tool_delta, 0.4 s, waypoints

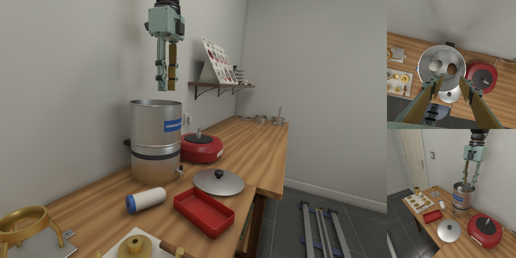R -99 15 710, 2 100 -1, 40 0 92, 54. Camera 372, 1 25 97, 100 -6 0

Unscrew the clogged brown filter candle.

R517500569501502500500
